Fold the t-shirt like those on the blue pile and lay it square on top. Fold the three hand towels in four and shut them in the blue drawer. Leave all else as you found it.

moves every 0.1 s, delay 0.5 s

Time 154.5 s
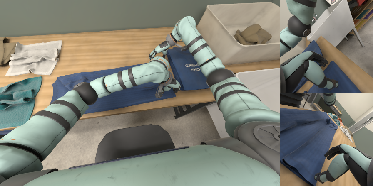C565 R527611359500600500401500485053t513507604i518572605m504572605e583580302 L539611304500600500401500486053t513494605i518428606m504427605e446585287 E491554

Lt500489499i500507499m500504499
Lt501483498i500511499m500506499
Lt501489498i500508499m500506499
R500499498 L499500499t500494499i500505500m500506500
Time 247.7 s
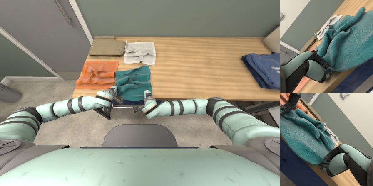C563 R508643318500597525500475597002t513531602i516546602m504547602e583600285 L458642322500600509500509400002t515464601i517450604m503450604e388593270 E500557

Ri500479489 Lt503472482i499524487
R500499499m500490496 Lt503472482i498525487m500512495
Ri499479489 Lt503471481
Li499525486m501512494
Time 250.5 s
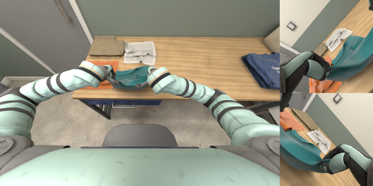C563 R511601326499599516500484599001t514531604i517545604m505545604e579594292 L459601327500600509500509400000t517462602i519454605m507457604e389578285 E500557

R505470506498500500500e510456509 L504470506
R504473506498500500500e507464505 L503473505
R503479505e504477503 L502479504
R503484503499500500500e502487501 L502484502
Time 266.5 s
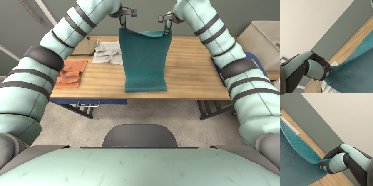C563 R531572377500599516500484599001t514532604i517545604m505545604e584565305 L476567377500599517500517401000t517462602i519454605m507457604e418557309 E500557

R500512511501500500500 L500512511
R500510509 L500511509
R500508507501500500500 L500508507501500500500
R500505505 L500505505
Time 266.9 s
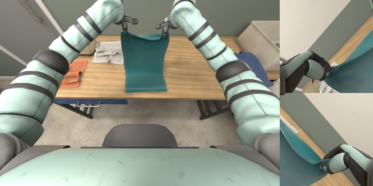C563 R531581385500598518500482598001t514532604i517545604m505545604e582568305 L476576385499598518500518402000t517462602i519454605m507457604e421561309 E500557

R500502502 L500502502
hold
hold
hold
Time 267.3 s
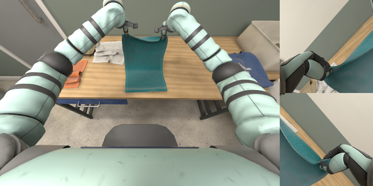C563 R532587390500598519500481598001t514532604i517545604m505545604e579570305 L476582390500598519500519402000t517462602i519454605m507457604e423563309 E500557

hold
hold
hold
hold
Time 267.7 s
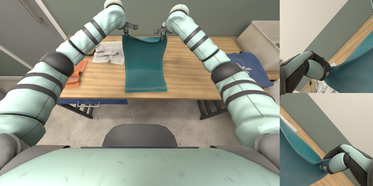C563 R531588392500598520500480598001t514532604i517545604m505545604e579570305 L476584392500598520500520402000t517462602i519454605m507457604e424563309 E500557

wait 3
R500498503502500500500 L499498503502500500500
R500498506503500500500 L499498507503500500500
R500498508503500500500 L500498508503500500500
R500497510504500500500 L500498509504500500500
R500497510504500500500 L500497510504500500500
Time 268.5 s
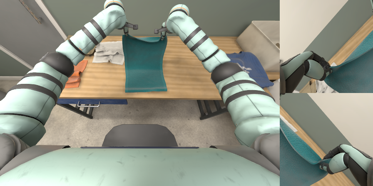C563 R532588392500598520500480598001t514532604i517545604m505545604e579570305 L476584392500598520500520402000t517462602i519454605m507457604e424563309 E500557

R500497510504500500500 L500497510504500500500
R500497509504500500500 L500498509504500500500
R500498507503500500500 L500498507503501500500
R500498503502500500500 L500498503502501500500
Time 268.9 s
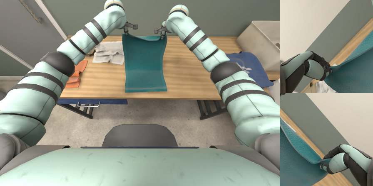C563 R532588395500597523500477597001t514532604i517546604m505545604e578570306 L476583395500597523500523403000t517462602i519454605m507457604e425563310 E500557

hold
L499498498
hold
hold
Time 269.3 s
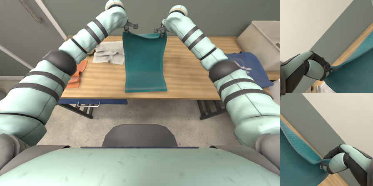C563 R532587400500596528500472596001t514532604i517546604m505545604e576569307 L476583400500596528500528404000t517462602i519454605m507457604e427562310 E500557

hold
hold
hold
hold
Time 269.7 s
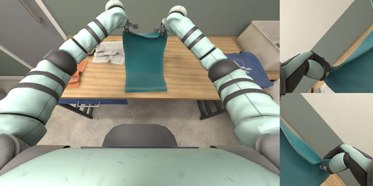C563 R532587401500595530500470595001t514532604i517546604m505545604e575569307 L476583401500596530499530404000t517462602i519454605m507457604e427562310 E500557

R499496501501500500500 L500496502502499500500
R499494505503500500500 L500493505503499500500
R500492508504501500500 L500491507504500500500
R500491509504501500500 L500490509505500500500
R500490509505500500500 L500490509505500500500t502470480
R500490509505500500500 L499491509504500500500
R500490509504500500500 L500490509505500500500
R500490509505500500500 L500490508505500500500
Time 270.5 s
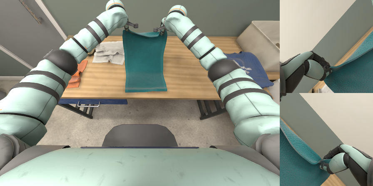C563 R531587403500595532500468595001t514532604i517546604m505545604e575568307 L476582403500595532500532405000t517462602i519454605m507457604e428561311 E500557

R500491507504500500500 L500492507504500500500
R500493505503500500500i498475486 L500493506503500500500
R499495502 L500495502502500500500
R500497499501500500500 L500497499
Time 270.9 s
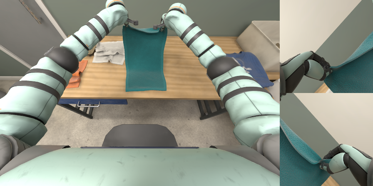C563 R531583408500593538501462593001t514532604i517546605m505545604e573566308 L476579408500593538500538407000t517462602i519454605m507457604e430559311 E500557

R500498498
hold
hold
hold
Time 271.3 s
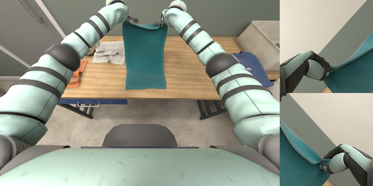C563 R532580412500590543501457590001t514532604i517546605m505545605e571564309 L477575412500590543500543410000t517462602i519454605m507457604e433557312 E500557

hold
hold
hold
hold
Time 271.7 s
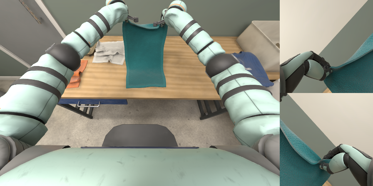C563 R531580412500590543501457590001t515532604i518546605m505545605e571564309 L477575412500590544500544410000t517462602i519454605m507457604e433557312 E500557

hold
hold
hold
hold
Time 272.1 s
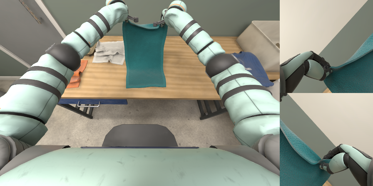C563 R531580412500590543501457590001t515532604i518546605m505545605e571564309 L477575412500590544500544410000t517462602i519454605m507457604e433557312 E500557

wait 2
R500501496499500500500 L499501495
R500503494498500500500 L499503492499500500500
R500505492498500500500m499488493 L500505490497500500500
R500508490497500500500 L500508487496500500500
R500510487496500500500 L500510484496500500500
R500510485495500500500 L500510482496500500500e491507497
R501511482494500500500 L500511478495500500500e490507497
R501511478495500500500 L500511474495500500500
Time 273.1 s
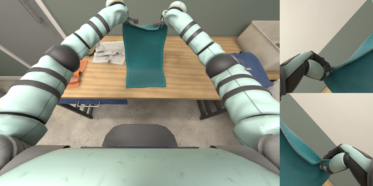C563 R532581411500591542501458591001t515532604i518546605m505545605e571565309 L477577410500591542500542409000t517462602i519454605m507457604e432558311 E500557

R501510474495500500500e513509493 L500510471495500499500
R500508471496500500500 L501508468495500499500
R501506467 L501507464497500500500
R501505464 L501506461
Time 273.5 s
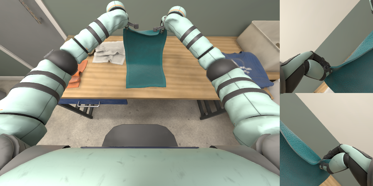C563 R532587405500593536501464593001t515532604i518546605m506545604e573568307 L477582403500593537500537407000t517462602i519454605m507457604e428561310 E500557

R501505462 L500506459
R501505462 L501506459e486514490
R500506465 L501507462500500500500
R500508468501500500500e513512485 L501509465501500500500
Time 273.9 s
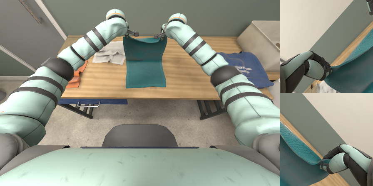C563 R532591393500595530501470595001t515532605i518545605m506545604e580573304 L477587390500595530500530405000t517462602i519454605m507457604e422567308 E500557

R501510471502500500500 L500511468502500500500
R501512473503500500500 L500513470503500500500
R500514476504500500500 L501515473504500500500
R500515478504500500500 L501517476504500501500
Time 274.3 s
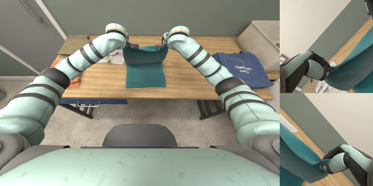C563 R533594378500595531501469595001t515532605i518545605m506545604e587581297 L478590373500595531500531405000t517462602i519454605m507457604e415575303 E500557

R500517480503500500500 L501519477503500501500e495514487
R500520480503500500500 L501522478503500500500e494513487
R501522480503500499500 L500524478503500500500e495514486
R501523480502500499500 L500526478502500500500e495515485
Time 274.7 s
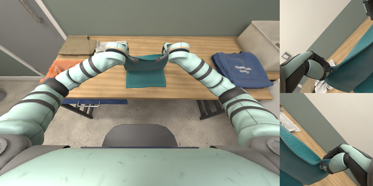C563 R533600366500594535501465594001t515532604i518545605m506545604e593587290 L478596360501594535500535406000t517462602i519454605m507457604e410583297 E500557

R500524481502500500500 L500527480502500500500e496514485
R500524483502500500500 L500527481502500500500e496513485
R500523485503500500500 L500525484503500500500e497510487
R500522488503500500500 L500524487503500500500e498508489
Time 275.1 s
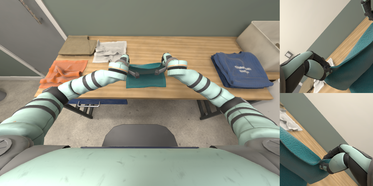C563 R533609357500592540501460592001t515532604i518545605m506545604e596593282 L478606350500592540500540408000t517462602i519454605m507457604e408590291 E500557

R500519491503500500500 L500521490503500500500e498507491
R500515493 L500517492503500500500e499505494
R500512494502500500500 L500513494
R500508496 L499510496501500500500
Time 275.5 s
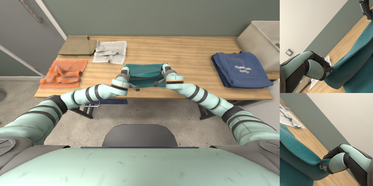C563 R533619350500590543500457590001t515532604i518546605m506545604e598599274 L479618342500590543500543410000t517462602i519454605m507457604e406596284 E500557

R500504497 L500505497
hold
hold
hold
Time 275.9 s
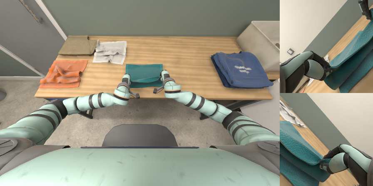C563 R534628346500588547500453588001t515532604i518546605m506545604e599602268 L479627338500588547500547412000t517462602i519454605m507457604e405599280 E500557

hold
R500498500501500500500 L499498499501500500500
R500498501 L499498500
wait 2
L500499500
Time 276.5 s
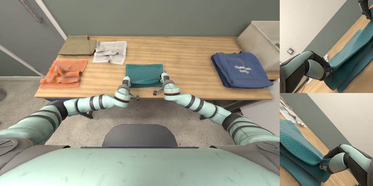C563 R534630345500588547500453588001t515532604i518546605m506545604e599603266 L479629338500588548500548412000t517462602i519454605m507457604e405600279 E500557

hold
hold
R500494503499500500500 L500493503
R500489508 L500488508499500500500
R500484513498500500500 L500484514498500500500
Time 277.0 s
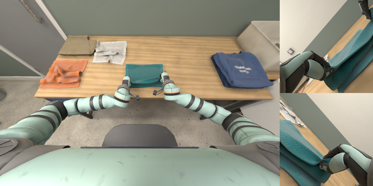C563 R534630346500588548500452588001t515532604i518546605m506545605e599603267 L479629338500588548500548412000t517462602i519454605m507457604e405600279 E500557

R501481517497500500500e500488518 L501479518497500499500e503488515
R501478519497500500500e500485521 L501475520497500500500e504485518
R502475521497500500500 L501473522497500500500e505484518
R501473521497500500500 L501472523497500500500e505484518
